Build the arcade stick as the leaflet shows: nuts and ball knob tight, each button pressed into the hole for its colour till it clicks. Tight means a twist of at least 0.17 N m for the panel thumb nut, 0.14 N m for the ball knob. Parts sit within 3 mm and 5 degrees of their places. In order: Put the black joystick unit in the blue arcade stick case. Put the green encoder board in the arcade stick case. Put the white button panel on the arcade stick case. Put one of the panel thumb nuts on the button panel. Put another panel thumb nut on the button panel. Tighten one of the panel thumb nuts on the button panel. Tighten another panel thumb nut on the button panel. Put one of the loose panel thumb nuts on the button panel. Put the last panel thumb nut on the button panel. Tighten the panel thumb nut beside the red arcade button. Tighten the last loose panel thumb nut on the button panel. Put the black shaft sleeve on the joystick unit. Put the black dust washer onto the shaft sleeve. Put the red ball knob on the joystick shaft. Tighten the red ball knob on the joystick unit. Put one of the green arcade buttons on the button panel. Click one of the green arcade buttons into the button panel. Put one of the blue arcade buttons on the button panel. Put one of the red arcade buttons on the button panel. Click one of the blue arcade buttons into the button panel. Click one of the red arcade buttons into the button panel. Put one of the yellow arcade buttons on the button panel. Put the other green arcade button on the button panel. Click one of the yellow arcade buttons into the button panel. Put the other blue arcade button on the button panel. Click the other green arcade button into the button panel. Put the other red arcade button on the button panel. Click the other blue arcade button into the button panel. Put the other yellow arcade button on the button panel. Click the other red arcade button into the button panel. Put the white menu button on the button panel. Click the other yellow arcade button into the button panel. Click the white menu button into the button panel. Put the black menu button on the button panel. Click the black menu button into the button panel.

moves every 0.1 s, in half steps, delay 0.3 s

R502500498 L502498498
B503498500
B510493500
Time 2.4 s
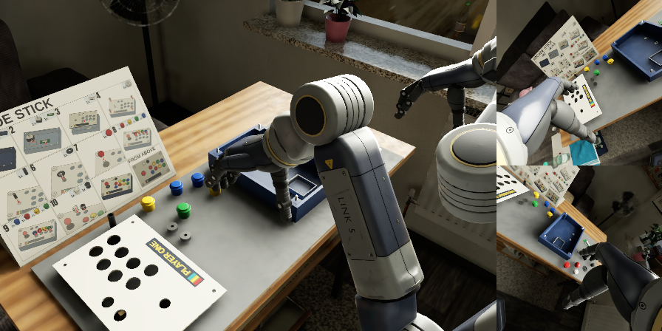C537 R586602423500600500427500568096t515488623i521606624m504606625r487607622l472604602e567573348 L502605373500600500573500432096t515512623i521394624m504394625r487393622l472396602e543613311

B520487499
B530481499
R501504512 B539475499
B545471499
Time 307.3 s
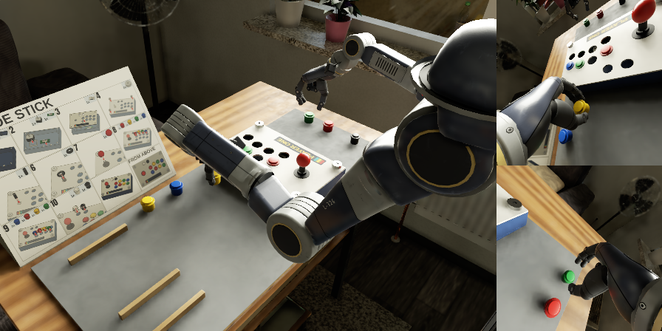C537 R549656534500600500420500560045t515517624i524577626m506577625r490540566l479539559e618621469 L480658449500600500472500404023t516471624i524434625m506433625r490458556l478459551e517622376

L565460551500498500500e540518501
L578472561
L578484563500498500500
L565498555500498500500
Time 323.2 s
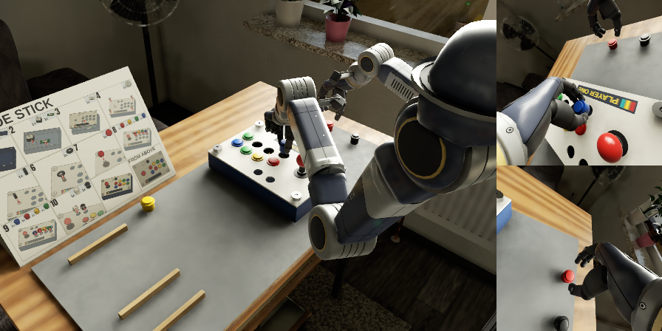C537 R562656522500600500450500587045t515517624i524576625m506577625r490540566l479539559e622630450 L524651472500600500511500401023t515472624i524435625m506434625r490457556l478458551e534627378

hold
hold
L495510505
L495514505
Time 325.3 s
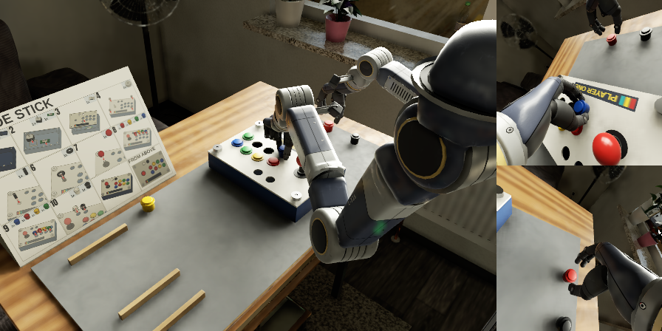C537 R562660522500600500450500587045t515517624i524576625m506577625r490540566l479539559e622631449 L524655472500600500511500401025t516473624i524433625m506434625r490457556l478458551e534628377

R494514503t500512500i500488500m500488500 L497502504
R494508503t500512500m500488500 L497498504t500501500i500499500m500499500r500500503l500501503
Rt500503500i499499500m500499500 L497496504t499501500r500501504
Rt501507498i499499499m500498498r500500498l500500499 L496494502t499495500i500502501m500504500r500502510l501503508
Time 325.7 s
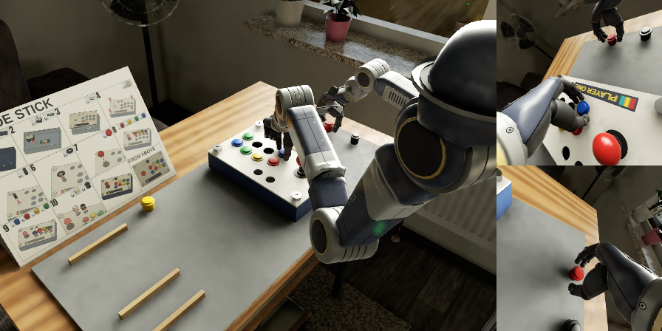C537 R562667522500600500450500587043t515518624i524576625m506576625r490540566l479539559e623631447 L524655472500600500511500401033t516477624i524429625m506429625r490457556l478458551e534628377

Rt501511497i499496499m500496498r500500497l501500497 L498494502t499489500i500510501m500511500l501502507
Rm500494498 L497496504t500495499i500501500m500502499r500501505l501501504
Ri500495499r500500497l501501497 Lt500498500i500503500m500502500l500500502
Rr500500497 Li500503499m500501500
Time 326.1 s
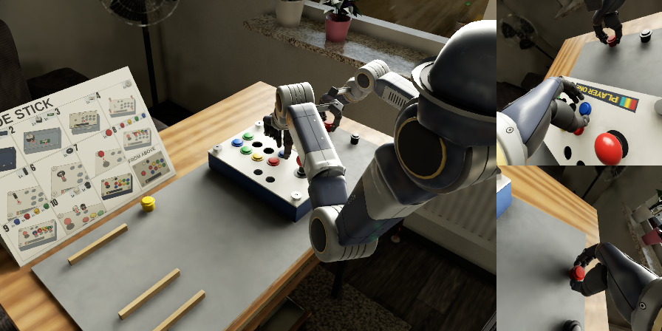C537 R562667522500600500450500587027t515526624i524568625m506568626r490540566l479539559e623631447 L524654472500600500511500401034t516477624i524429625m506428625r490458559l478459553e534628378

R494500503l500500498 Lt500495499i499507499m500505499r500500499l501500500
R494494503t500509498r500500497l500500498 L496508502t500498500i500504500m500503500r501500500l501500500
R494484501 L498514502i499500500m500501500
R494476501r500501497l500501498 L498518504t500496499i500501500m500502500r500500499l500500499
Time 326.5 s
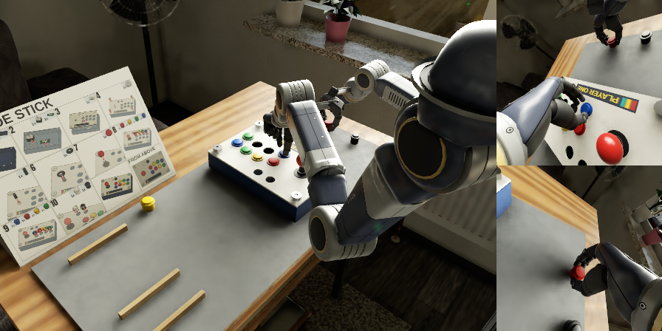C537 R562667522500600500450500587023t515529624i524567625m506567625r490540561l479540555e623631447 L524652472500600500511500401021t515471624i524435626m506435625r490460566l478461560e534627378

R494472503 L497520504t500501500i500501500m500500501r499500500l500499500
R494472503 L496520502t500497499i500503499m500502499r500500499l500500499
R494486503t501509498r499501499l500501499 L496520502t500495499i500503499m500502499r500499498l500499498
R494500503 L496524502r500500497
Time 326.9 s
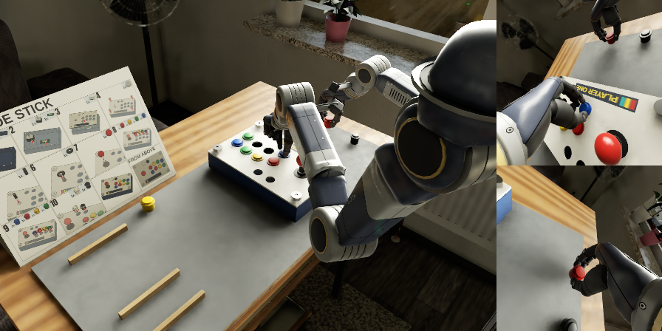C537 R562663522500600500450500587023t515529624i524566625m506567625r491540558l479540553e622631448 L524654472500600500511500401015t515468624i523438625m506438625r491460566l479461559e534628378

Li500501500r500500497l500500497
Rr500502499 Li500502500r500500497l500500498
Ll500499498
hold
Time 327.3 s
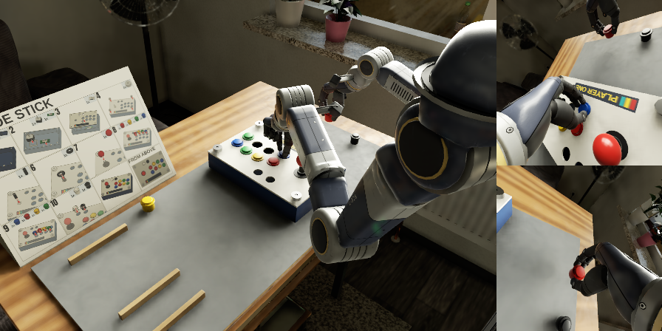C537 R562658522500600500450500587023t515529624i524567625m506567625r490541557l478541551e622630449 L524655472500600501511501401013t515467624i524440625m506439624r490459563l479460557e534628377

hold
hold
hold
R493506505
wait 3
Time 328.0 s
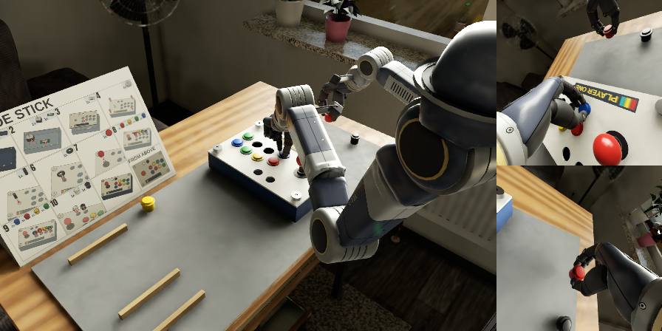C537 R562658522500600500450500587023t515529624i524567625m506567625r490543556l478542551e622630449 L524655472500600501511501401013t515467624i524440625m506439624r490459561l478459555e534628377

R476500487 L496494500t500498500i500501500m500501500
R458494469 L488472497t500501500i500501500m500501500
R442488453 L452466486500502500500t500503500i500498500m500499499
R431484442 L418476468500504500500t500512500i500488500m500489500r500500502l500500502
R426484434 L400490460t500515501i500483501m500484501r500500503
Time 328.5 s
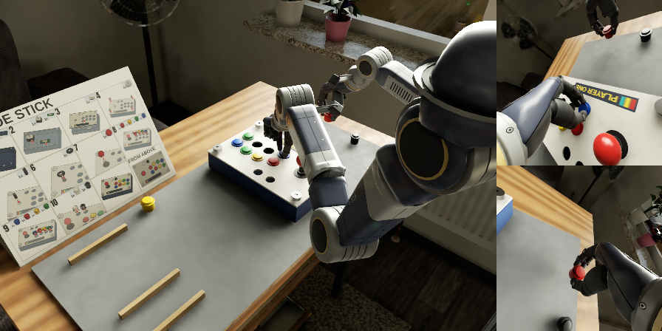C537 R561658521500600500450500587023t515529624i524567625m506567625r490543556l478542551e622631449 L524654472500600500511500401011t515466623i524441625m506438625r490459561l478459555e534628378

R426484436e496504482 L396498460500504498500t500513501i500486500
R424486439e495502491 L399502462r500500502l500500502
R424486439e487502493 L399504464500504500500r500500502
R426488436e481500494 L399506464i500499500r500500502
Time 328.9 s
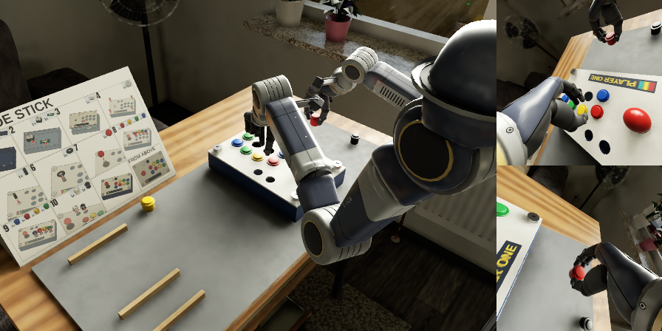C537 R547654508500600500450500587023t515529624i524567625m506567625r490543556l478542551e618630450 L509648465500600500510500400031t515476624i524431625m506430625r490459562l478459556e530627377

R426488436e477498497 L397508462498502500500l500501501
R426490436e472496499 L397510462498504500500l501502501
R428494438e468496500 L397510462
R437500447e473496495 L397510462500502500500
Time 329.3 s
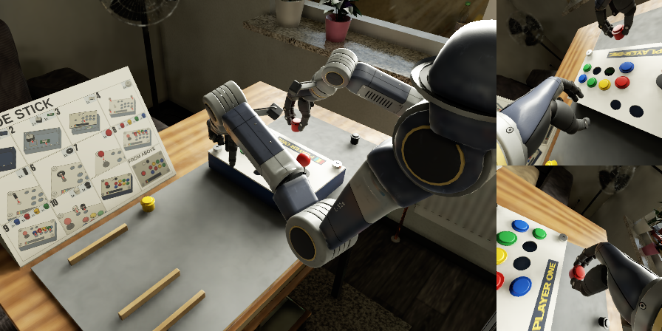C537 R532649494500600500450500587023t515529624i524567625m506567625r490543556l478542551e612628455 L488648456501600501507501400044t515483625i524424625m506423625r490459565l478459558e524625376

R449506460500498500500 L397512464500502500500
R469516478 L397514464500504502500
R485524492 L399520466500504500500
R494522501 L412526472
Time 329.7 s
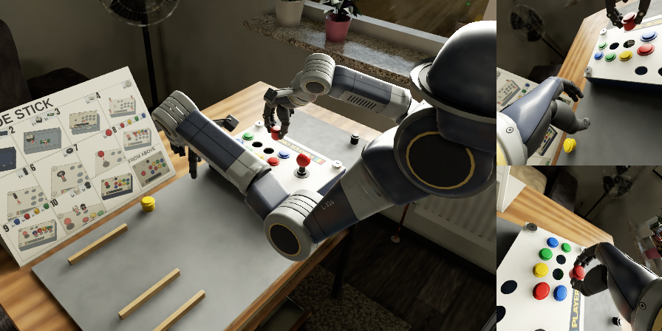C537 R518647480500600500450500587023t515529624i524567625m506567625r490543556l478542551e601624458 L466649446501600500505500400045t515483625i524423625m506423625r490459566l479461559e515621376

R496514502 L431532478500500498500
R496510502 L462540488498500496500
L483544496
L494540503
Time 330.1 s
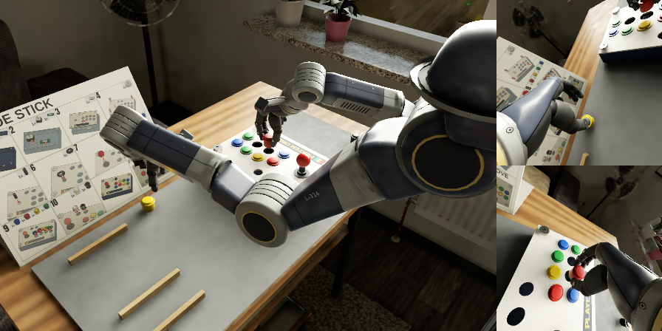C537 R514650477500600500450500587023t515529624i524567625m506567625r490543556l478542551e599624458 L445651437500600500502500400045t515483625i524423625m506423625r490459566l479461559e503613377

L498532504
L498526504
L498524504
Rt502509498i499495499m500496499
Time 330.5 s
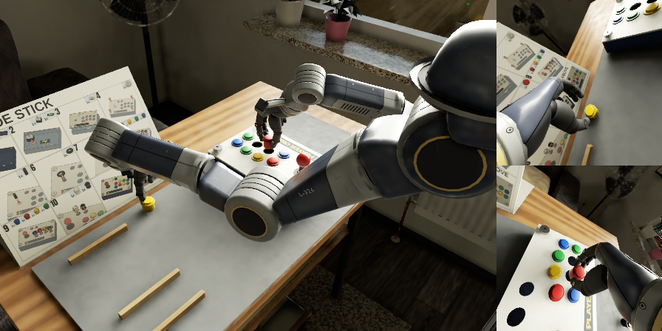C537 R514650476500600500450500587023t515529624i524567625m506567625r490543556l478542551e599624457 L440655435500600500502500400045t515483625i524423625m506423625r490459566l479461559e500610376

hold
hold
hold
hold
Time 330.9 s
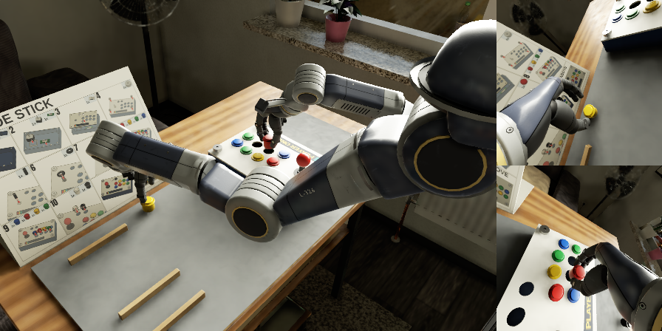C537 R514650477500600500450500587023t515529624i524567625m506567625r490543556l478542551e599624457 L441657435500600500502500400045t515483625i524423625m506423625r490459566l479461559e500611376

R496504502 L497514504
L497512504
hold
hold
R497512504
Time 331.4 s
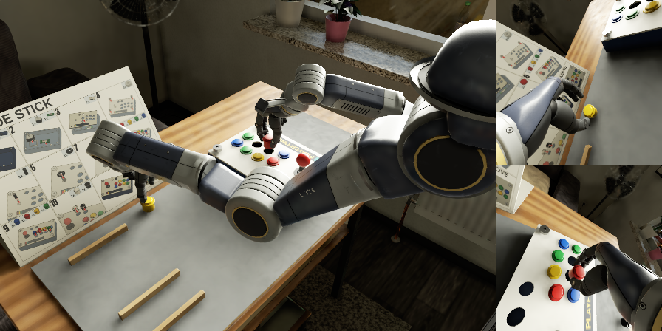C537 R514650477500600500450500587023t516529624i524567625m507567625r490543556l478542551e599624457 L441656435500600500502500400045t515483625i524423625m506423625r490459566l479461559e500611376

R497516504
R494518503t500508498
R494518503
R496518502
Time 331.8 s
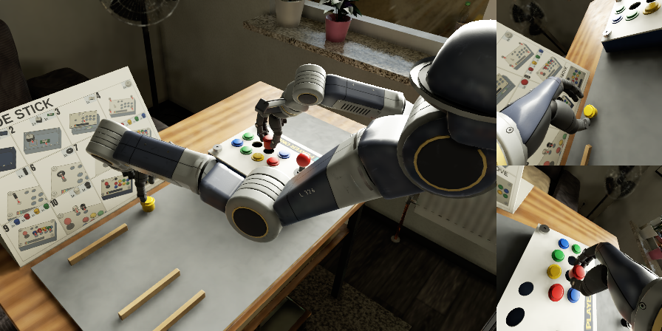C537 R514651477500600500450500587023t516529624i524567625m507567625r490543556l478542551e599624457 L441656435500600500502500400045t515483625i524423625m506423625r490459566l479461559e500611376

R496518502
R496516502
R494516503
R496514502
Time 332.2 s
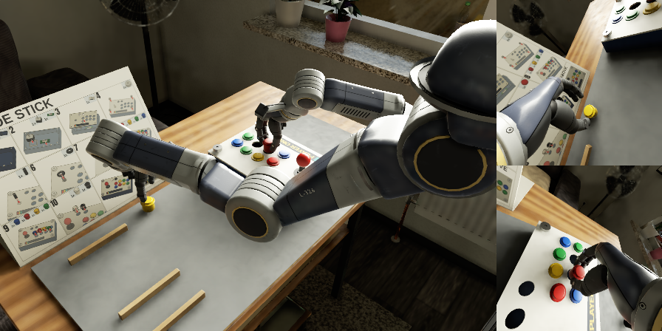C537 R514653477500600500450500587023t516529624i524567625m507567625r490543556l478542551e600625457 L441656435500600500502500400045t515483625i524423625m506423625r490459566l479461559e500611376

hold
hold
hold
Rt500504499i500497499m500498499 L497538504498502496500
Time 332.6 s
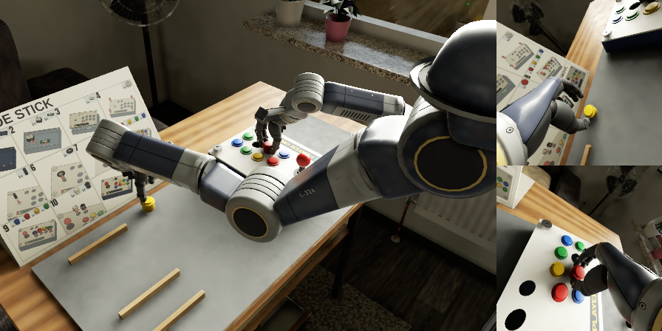C537 R514656477500600500450500587023t516529624i524566625m507567625r490543556l478542551e600625456 L441656435500600500502500400045t515483625i524423625m506423625r490459566l479461559e500611376

R496504502t499500500i500499500m500499500 L497558504
Rt500499500i500502500m500502500 L498566504
R494504503t500498500i500503500m500503500 L500570502497500492500
Rt500497500i500504500m500504500 L502562502
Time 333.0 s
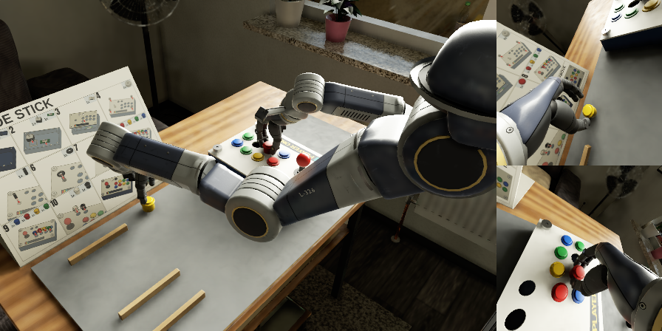C537 R514656477500600500450500587024t516528624i524567625m507567625r490543556l478542551e600625456 L441659435500600500502500400045t515483625i524423625m506423625r490459566l479461559e500611376

R496504502m500503500 L502550502t500495500i500504500m500504500
R496502502t500497500 L504544502t500487500i500512500m500512500
R496500502
R496496502t500498500r500498504l500499501 L504534502t500497499i500501500m500502499
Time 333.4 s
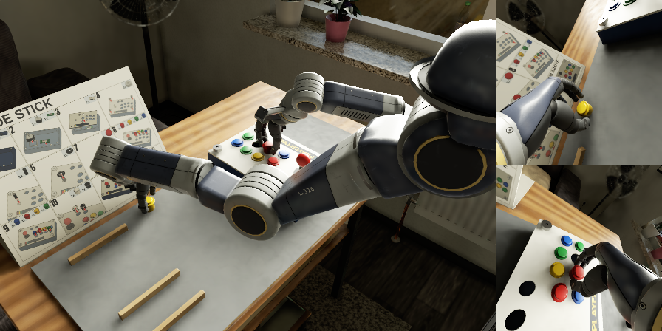C537 R514655477500600500450500587030t516525624i524570625m507571625r490543556l478542551e600625456 L440666435500600500502500400045t515483625i524423625m506424625r490459566l479461559e499610377

R496494502t500504500i500497500m500496500r500497510l501497508 Lt501494498i499502499m500502498r500500499l500499499
R494494503t500510500i500489500m500489500l501498508 Lt501489497i499504499m500504498r500500497l501500497
R494498503t500504500i500499500m500499500 Ll501500497
Ri500499500m500498500 Lr500500497l501500497
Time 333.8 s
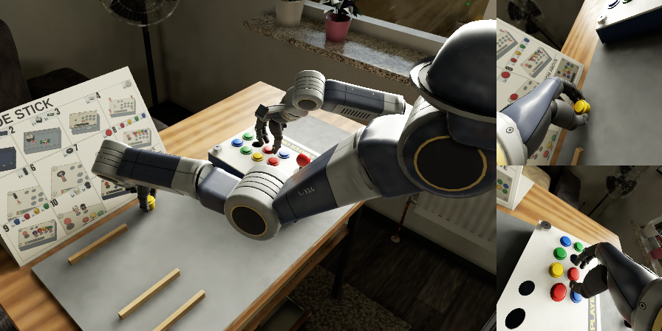C537 R514654477500600500450500587033t515523624i524571625m507572625r490542558l478541552e600625456 L441667435500600500502500400027t515474624i524432625m506432625r490459566l479461559e499610377

R496504502t499502500i500496500m500496500 L502532502497502492500i499505499m499505499r500500497l500500498
R496506502i500495500m500495500 L502526502l500500498
R497510504i500495500m500496500 L500516502r500500497l500500498
R497514504t500501500i499499500 L500504502495498495500t500491498i500505499l500499498
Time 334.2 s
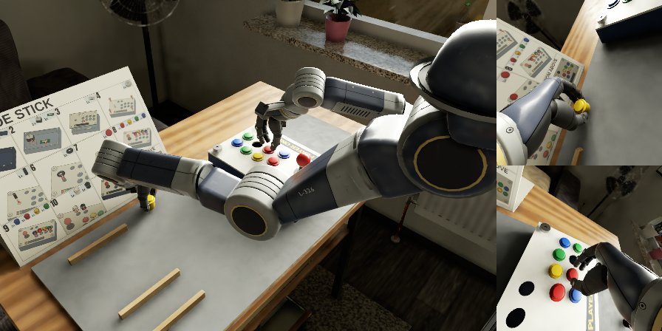C537 R514652477500600500450500587023t515529624i524567625m507566625r490540566l479539559e600624457 L441667435500600500502500400023t515471624i524432625m507433625r490460562l479461556e500610377

R496516502t501505499i499497499m499497499r500500499l500500499 L498494502r500499497l500499498
R494520501t501500500i500499500m500499500r500500501l500499500 L498490504497500494500
R494522501t501504499i500497499m500498499r500500499l500500499 L497488504
R496522500t501504499m500497499r500500497l500500498 L497500504r499499499l500499499
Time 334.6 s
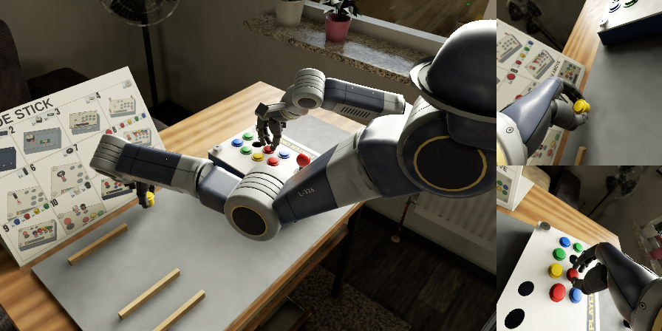C537 R514654477500600500450500587014t515532624i524561625m507561625r490540566l479539559e600625456 L440663435500600500502500400023t515471624i524433625m506434625r490460559l479460553e500610377

R496524500l501500497 L495514505
R496522500t501504499r500500497l501500497
Rr500501497 Lr500499499l500499499
Rl500501499
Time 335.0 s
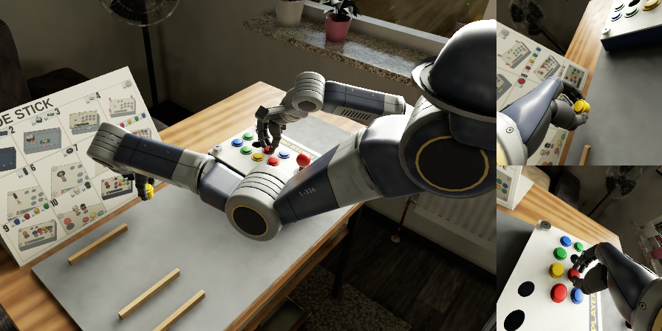C537 R514655477499600500450499587011t515534623i524559625m506561625r490540564l479539558e600625456 L441658435500600500502500400023t515471624i524433625m506434625r490458557l478459552e500610377

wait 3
L500530504
L500534504
L500536504
hold
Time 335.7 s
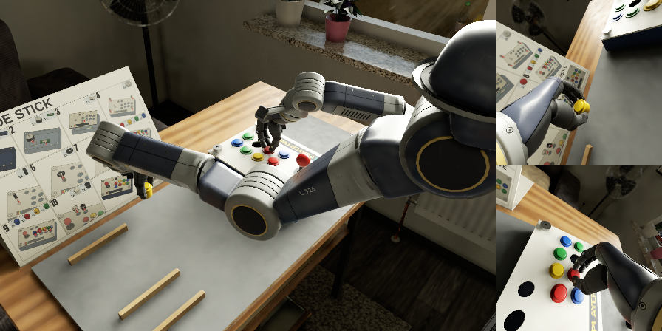C537 R514655477499600500450499587011t515534623i524559625m506561625r490541561l479540555e600625456 L440657435499600500502500400023t515471624i524433625m506434625r490458556l478458551e499610377

hold
R496518500r500501499l500501499 L500526504497502494500
R496498500t501502500i499500500m500499499 L516512516497504494500
R504476500500498498500t501495501i500506501m500505500r500500502l500500502 L534498532498506496500
R536466496500490500500t500487501i500513501m500511500r499500503l500499502 L556490548498508496500
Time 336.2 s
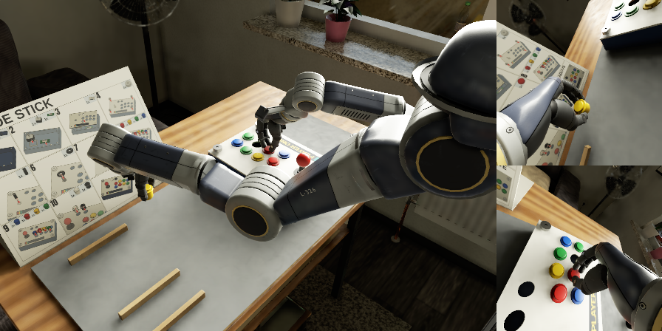C537 R514655477499600500450499587011t514534623i524559625m506560625r490541561l479540555e600625456 L441658435499600500502500400023t515471624i524433625m506434625r490458556l478458551e500610377

R571474491500480500500t500485501i501513501m500513501r499501504l501498504 L571484558500510498500
R589488487500476500500r500500502 L578480563502512500500
R591498487500476498500r500500502 L578480565502512502500
R587502487500476498500r500499501l500500501 L575484568500510500500
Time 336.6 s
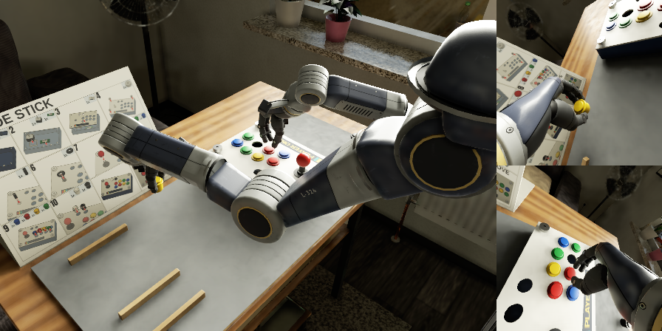C537 R516651477500600500449500586016t515532624i523563625m506563625r490541561l479540556e603626455 L446656439500600500499500400023t515471624i524433625m506434625r490458556l478458551e504613378

R583504490500476498500r500499501 L575490568500510498500
R585506490500476498500r500499501 L575492568500512498500
R587508487500476500500 L576494565500512500500
R589510487500478500500 L577492567502512500500
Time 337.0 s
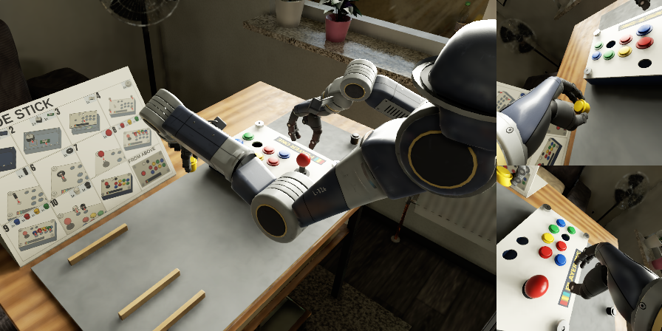C537 R539648473500600500433500574039t515520624i524573626m506574625r490541565l479539559e619633439 L467650454499600500489500401023t515471624i524433625m506434625r490458556l478458551e511616381

R589512487502478498500 L579496567502512500500
R587516487500476498500e499454361 L579498567500510500500
R583518488500476498500e492452382 L577502567500510498500
R569518490500480498500 L564506561500510498500
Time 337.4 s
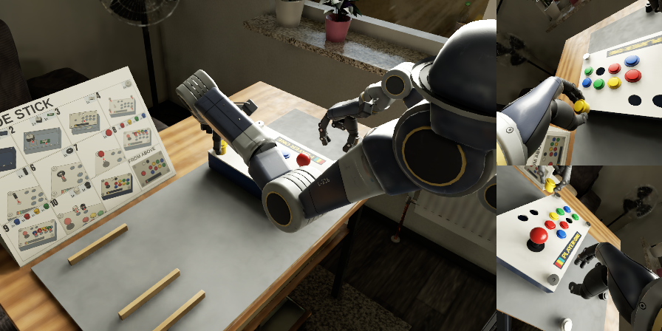C537 R559648470499600500421499562039t515519624i524573626m506574625r490540566l479539559e625632411 L485647467500600500480500402023t515471624i524433625m506434625r490458556l478458551e516616387

R552520494500484500500 L548512547500508500500
R528524497500490500500 L526522529
R508528499498496498500 L508530515
R498522500 L497528508
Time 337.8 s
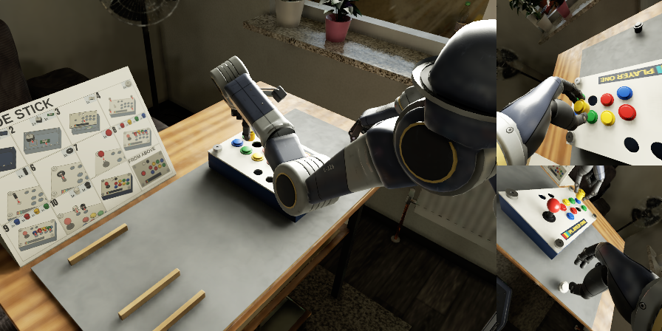C537 R578651467500600500412500548039t515519624i524573626m506574625r490540566l479539559e624627395 L503646480500600500473500404023t515471624i524433625m506434625r490458556l478458551e520614393

R494514503 L495520507
L495514507
R494506503 Li499505499m501505498r500499500
L495510507
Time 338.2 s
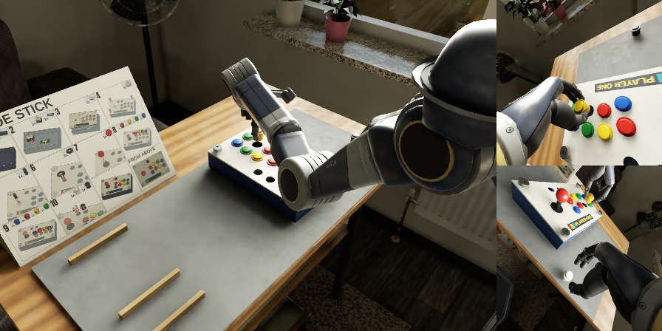C537 R583655467500600500410500543039t515519624i524573626m506574625r490540566l479539559e624626392 L507649484499600500471500404023t515471624i524433625m506434625r490458556l478458551e521614394

hold
hold
hold
hold
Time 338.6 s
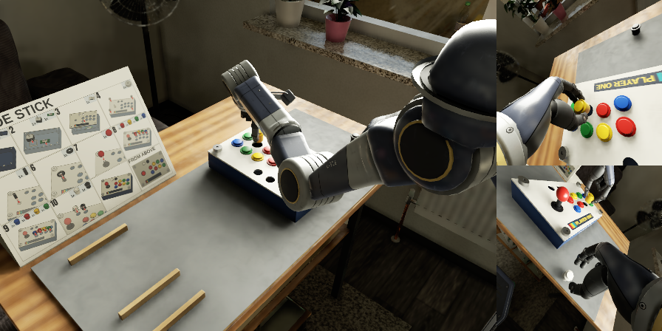C537 R583656467501600500410500544039t515519624i524573626m506574625r490540566l479539559e624626392 L507650484499600500471500404023t515471624i524433625m507434625r490457556l478458551e521614394

hold
R494502501 L493504507
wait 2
R494502503
hold
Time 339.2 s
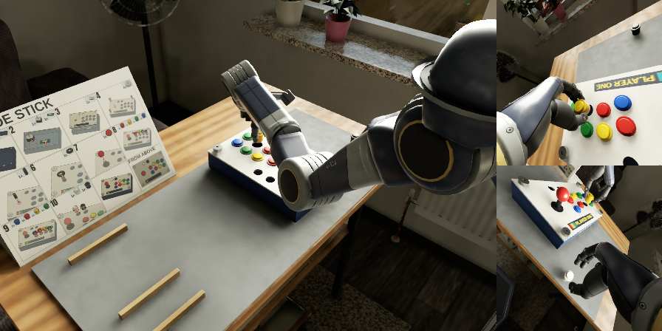C537 R583656467501600500410500544039t515519624i524573626m506574625r490540566l479539559e624626392 L507650483499600500471500404023t515471624i524433625m507434625r490457556l478458551e521614394

hold
L495512509
L493518509
L493522509
L495522507
L495524507
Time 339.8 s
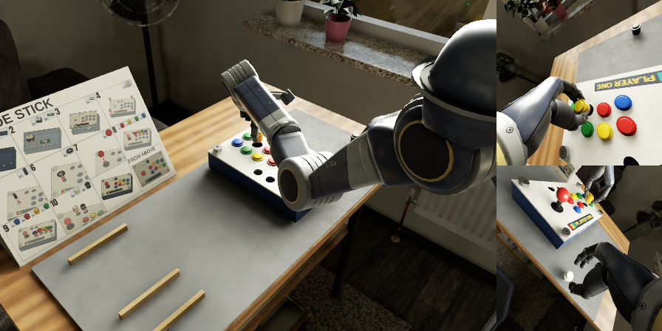C537 R583656467501600500410500544039t515519624i524573626m506574625r490540566l479539559e624626392 L507650484499600500471500404023t515471624i524433625m507434625r490457556l478458551e521614394

L495524507
L495524507498502498500
L495524505
L495520507
